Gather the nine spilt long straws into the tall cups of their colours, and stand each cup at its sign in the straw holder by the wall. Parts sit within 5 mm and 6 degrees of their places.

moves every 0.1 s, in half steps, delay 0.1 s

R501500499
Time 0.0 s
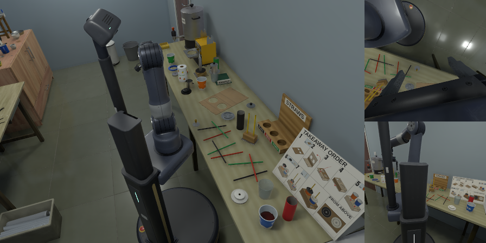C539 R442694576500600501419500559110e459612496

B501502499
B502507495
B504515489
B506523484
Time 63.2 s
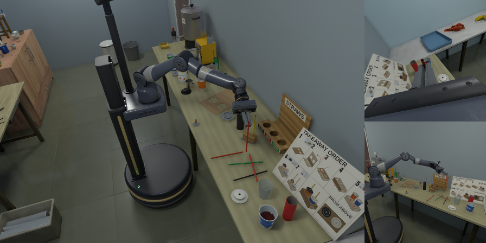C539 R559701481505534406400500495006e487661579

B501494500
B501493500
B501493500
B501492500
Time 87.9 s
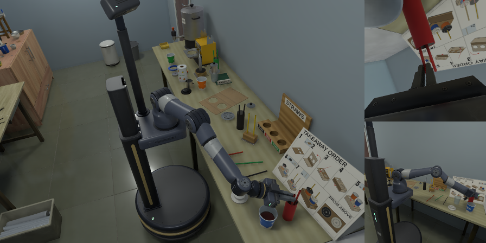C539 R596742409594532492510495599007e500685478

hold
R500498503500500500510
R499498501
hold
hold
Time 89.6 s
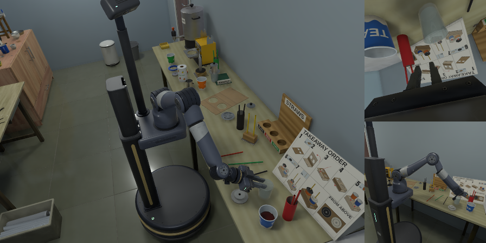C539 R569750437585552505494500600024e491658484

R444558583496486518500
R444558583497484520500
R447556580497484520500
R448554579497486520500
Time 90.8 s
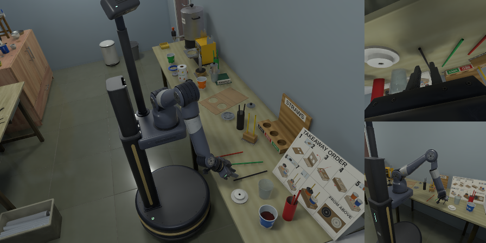C539 R546775470566573518474501596024e491654486

hold
R500500500
R501500499
hold
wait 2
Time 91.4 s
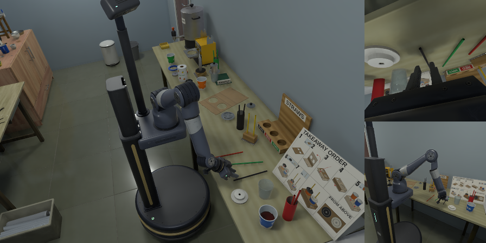C539 R546775469566573518474501596024e491654486

R503520503
R508540503
R510544504
R508536503499500499487
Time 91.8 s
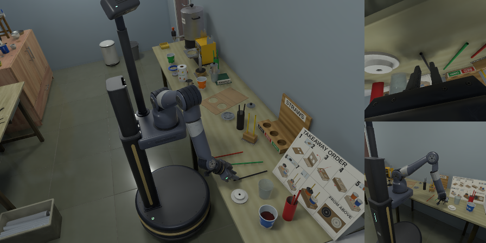C539 R548781470566573518474500596024e494660484

R504526501
R501516501
hold
hold
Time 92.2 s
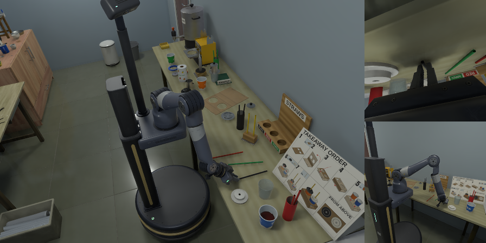C539 R548786470567572517474501596011e495664483

hold
R499500501500500500497
hold
hold
hold
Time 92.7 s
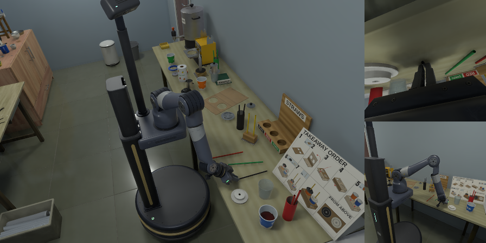C539 R548786470567573518474501596006e495664483

R501488501
R500468503
R498448513497496506500
R495434530493488513500
R494430548490482518500
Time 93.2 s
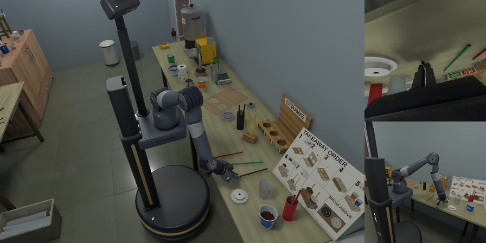C539 R548777472564575518471502596006e494653489

R491434559488478522500
R489436564487476524500
R489438566487476524500
R491440571484476524500
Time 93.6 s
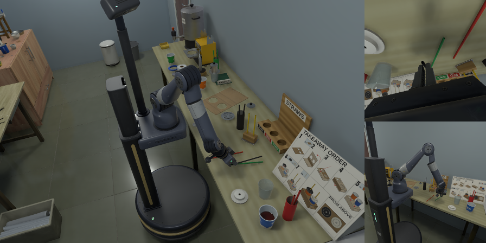C539 R546763485547586519455505589006e493636506

R491442573484476524500
R491442576486476522500
R492444578484476521500
R492444581483476522500
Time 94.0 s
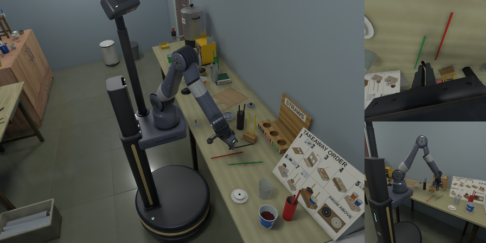C539 R544750501528595515439506579006e489624525

R493446582480476522500
R496448582479476521500
R499448585479476521500
R499450585480478520500
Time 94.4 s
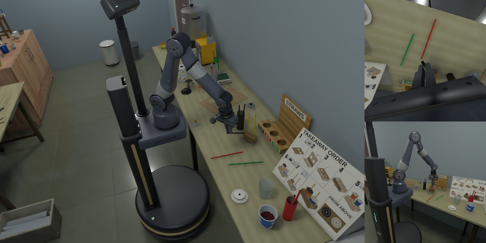C539 R543738520510599502425507566006e483618542

R500450586479478518500
R502450588477478520500
R505452585479480518500
R510450588477480517500
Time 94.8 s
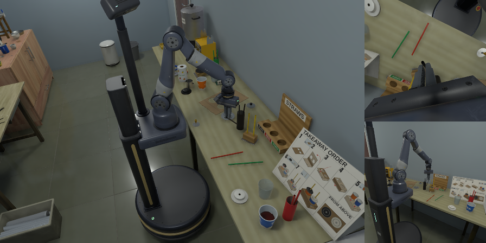C539 R543727539497599485414505551006e480616553

R515452586477480517500
R520454587474480517500
R526458584473482515500
R533460582472482514500
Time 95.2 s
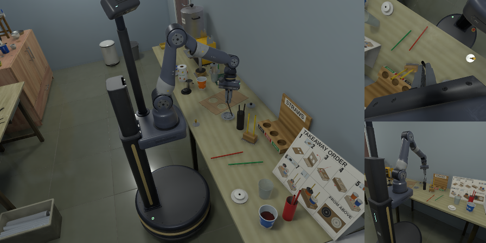C539 R547716559489593465407503537006e485619563

R539464574472480511500
R543470561472482508500
R549476553469482508500
R552484539469484508500
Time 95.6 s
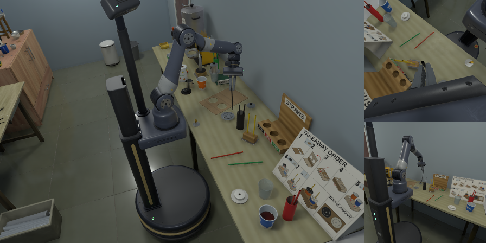C539 R556708575489581443403503523006e496626576

R551490526472486505500
R544494516476488504500
R532498507480490503500
R518500502487494501500
